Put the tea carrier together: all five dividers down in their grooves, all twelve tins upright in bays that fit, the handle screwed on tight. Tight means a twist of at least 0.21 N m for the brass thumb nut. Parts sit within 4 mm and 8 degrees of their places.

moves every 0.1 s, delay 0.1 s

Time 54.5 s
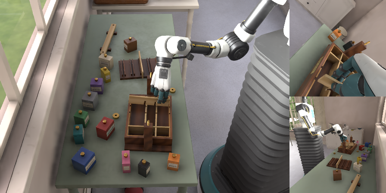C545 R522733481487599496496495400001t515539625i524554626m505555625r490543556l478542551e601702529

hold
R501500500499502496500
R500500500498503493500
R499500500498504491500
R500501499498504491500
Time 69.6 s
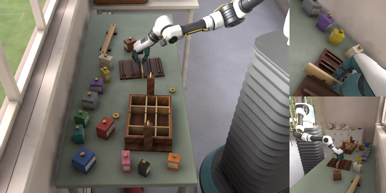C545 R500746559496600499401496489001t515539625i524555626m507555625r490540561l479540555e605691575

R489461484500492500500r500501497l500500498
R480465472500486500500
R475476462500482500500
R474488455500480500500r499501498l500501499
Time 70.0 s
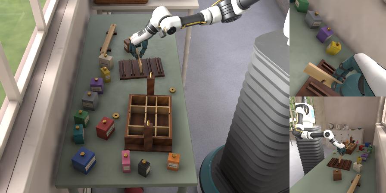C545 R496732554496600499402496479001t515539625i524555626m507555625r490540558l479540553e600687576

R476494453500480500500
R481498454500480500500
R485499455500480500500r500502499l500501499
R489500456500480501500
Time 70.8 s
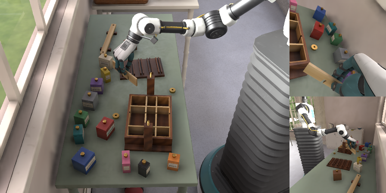C545 R483729520497600497427496431001t515539625i524555626m507555625r490543556l478542551e579687546

R510500458500480501500
R514500459499480500500
R517500460499480500500
R521500460500480500500
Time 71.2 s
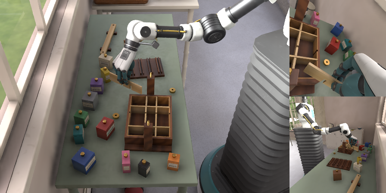C545 R485729503498600497449496414001t515539625i524555626m507555625r490543556l478542551e576686536

R525500460500480500500
R530500460500480500500
R534500461500480500500
R538501462500482500500
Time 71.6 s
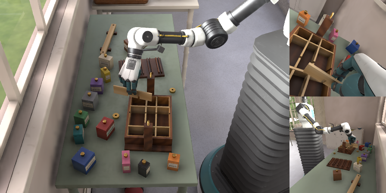C545 R494729488499600496474496404001t515539625i524555626m507556625r490543556l478542551e577686527

R540502464500485500500
R531509473500491500500
R521516484500495499500
R509514493
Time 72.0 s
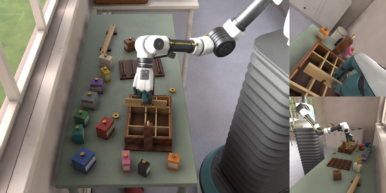C545 R509730474499600496494496400001t515539625i524555626m507556625r490543556l478542551e584691520

hold
hold
R501500500
hold
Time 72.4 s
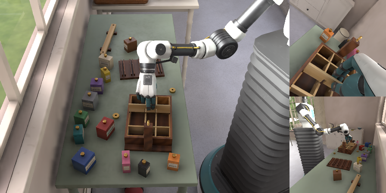C545 R511733473500600496496496400001t515539625i524555626m507556625r490543556l478542551e585692518

R502500500500501499500
R501500500499501496500
R500502501498501494500
R499504501
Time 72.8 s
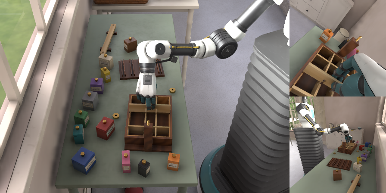C545 R511733473503600495495495400001t515539625i524555626m507556625r490543556l478542551e584692519

R500506500500500497500
R500505499500500498500
R500504498
R499504499
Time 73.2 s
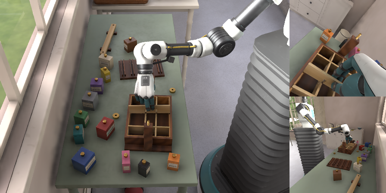C545 R510735473508600494494495400001t515539625i524555626m507556625r490543556l478542551e582690519

R500503499500500501500
R502503500500500503500
R503504500500500505500
R503505500500500505500
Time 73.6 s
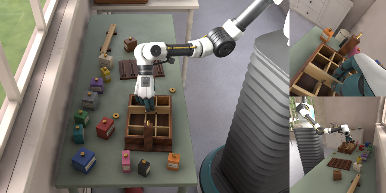C545 R510736473506600494494494400001t515539625i524555626m507556625r490543556l478542551e582690519

R503503499
R502502499501500502500
hold
hold
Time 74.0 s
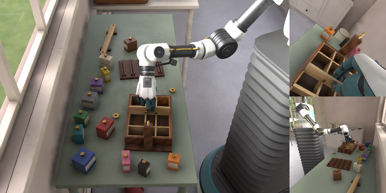C545 R511737473502600495495495400001t515539625i524555626m507556625r490543556l478542551e585692519

hold
R501502500t502518493i498491496m499491496
R501504500
R501508500
R501511500
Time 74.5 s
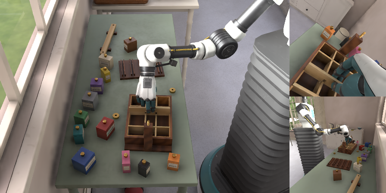C545 R511738473502600495495495400001t515539624i524555625m507555625r490543556l478542551e585692519

R502514499
R502515499
R501515499
R501513500
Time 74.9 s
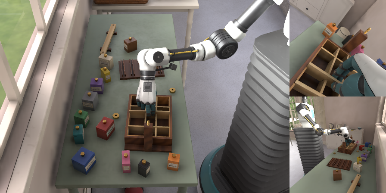C545 R511744473502600495495495400001t515539624i524555625m507555625r490543556l478542551e585692518

R501508500
hold
hold
Rt502514495i499493498m499493497
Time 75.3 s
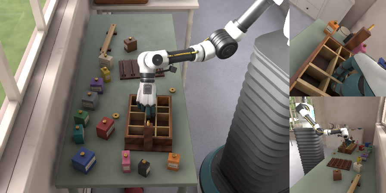C545 R511746473502600495495495400001t515539624i524555625m507555625r490543556l478542551e585692518

Rt501505498i500498499m500498499
Rt500499500i500501500m500501500
Rt500497500i500503500m500503500
Rt500495500i500505500m500505500
Rt500491500i500508500m500508500r500498504l500498504
R500500499t500493500i500505500m500505500r500499504l500499503
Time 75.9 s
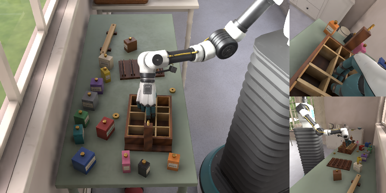C545 R511746473502600495495495400008t515536625i524558626m507559625r490543556l478542551e585692518

Rt500496500r500498507l501498506
hold
Rt500501500r500500504l500500503
Rr500500502l500500502
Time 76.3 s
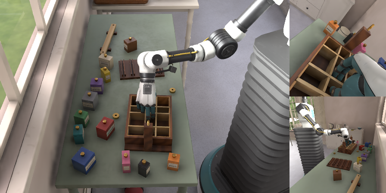C545 R511746473502600495495495400019t515530625i524563626m507564625r490541563l479539557e585692518

Rr500500502
hold
Rl501500501
R501499500r500500501
R501491500
R500480501500501500500
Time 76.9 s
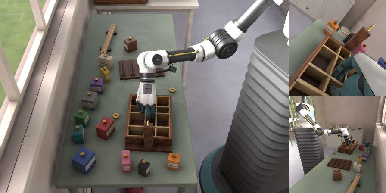C545 R511746473502600495495495400018t515531625i524563626m507564625r490541566l479539559e585692518

R492468508500504500500
R484462518500508500500t500498500i500501500m500501500
R475468529500514500500
R471481535500517500500
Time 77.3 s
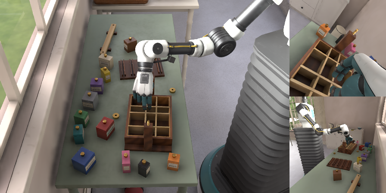C545 R506733477501600495487495401020t515530625i524564626m507564625r490541566l479539559e583692521

R469492539500520500500
R470497539500520501500
R473500539500521501500
R475500540500521501500
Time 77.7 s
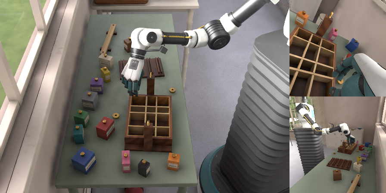C545 R494730493500600494462495408021t515529625i524564626m507565626r490541566l479539559e579689531

R477500540500521500500
R479500541501520500500
R480500541501520500500
R482501542501521501500
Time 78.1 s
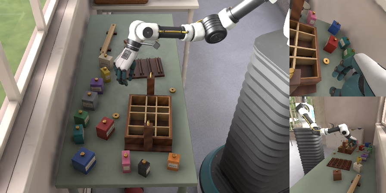C545 R485730509498600495438495422021t515529625i524564626m507565626r490541566l479539559e578687539

R485500541500521501500
R487500542500521501500
R489500543501520500500
R491501544501520500500
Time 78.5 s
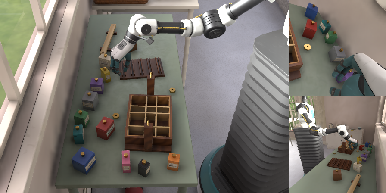C545 R478730525497600495418495442021t515529625i524564626m507565626r490541566l479539559e578686546

R492500543501520500500
R494500543501520501500
R496500543501521501500
R499501545501521500500
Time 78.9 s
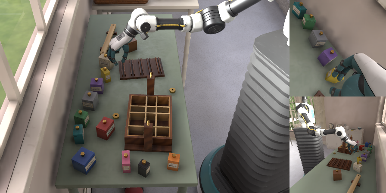C545 R475730543496600497406495467021t515529625i524564626m507565626r490541566l479539559e579685552

R500499545500521500500
R502500546500521500500
R504500546501520500500
R506500545501520500500
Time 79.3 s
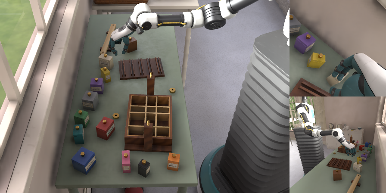C545 R474730561495600499400495495021t515529625i524564626m507565626r490541566l479539559e581684559

R508500545501520500500
R510500546501521500500
R513501548501521500500
R514500549500520500500
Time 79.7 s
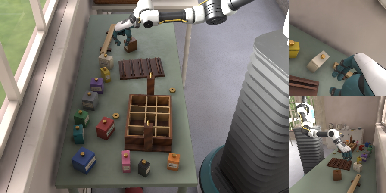C545 R477730579496600501403496522021t515529625i524564626m507565626r490541566l479539559e584682566

R517500551500518500500
R518501550500514500500
R517508540501509500500
R512513527501505500500
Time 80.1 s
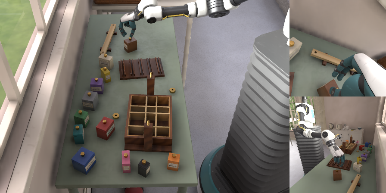C545 R483730599496600501410496543021t515529625i524564626m507565626r490541566l479539559e588679575

R507512511
hold
R501501499
hold
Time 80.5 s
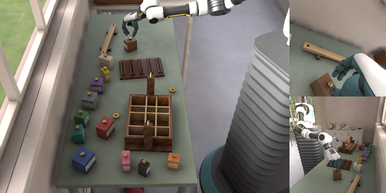C545 R486734604496600502411496546021t515529625i524564626m507565626r490541566l479539559e589679577

hold
R500508499
R500516498t500506500i500494500m500494500
R500519498
R500514498t500506500i500494500m500494500
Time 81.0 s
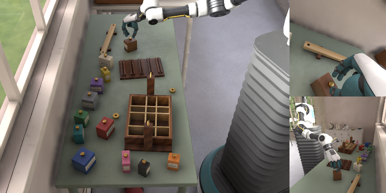C545 R485737604496600502411496546019t515530625i524563626m507563626r490541566l479539559e588680575

R501508499t500505500i499493500m500494500
Rt500501500i500494500m500497500
Rt500502499i500496499
Rt501507498i499497498m499497498r500500499l500500499
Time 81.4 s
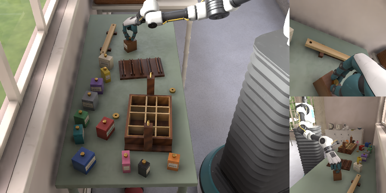C545 R485740603496600502411495545009t515534625i524557626m507558626r490541566l479539559e587680573

Rt501510497i498497498m499496498r500500497l500500497
hold
Ri499496499m500496498r500500497
R501496499r500500497l501501498
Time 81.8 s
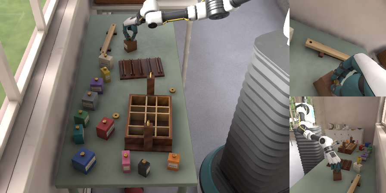C545 R485740603496600502411496545007t515535624i524556626m506557626r490541564l479539557e587680573

R501488499
R499474497500497500500t500507498r500500497l500501498
R499461491500492500500t500506499r500501498l500500498
R498454482500487500500t500507498
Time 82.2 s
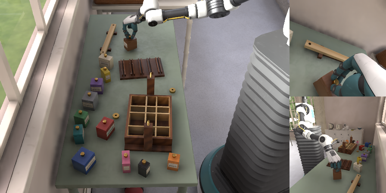C545 R485736603496600502411496545007t515535624i524556626m506557626r490541561l479540555e588679576

R498456471500483500500t501508498l500500499
R499461461500482500500t501509497r500501499
R501470454500482500500l500501499
R506479450499481500500r499501499
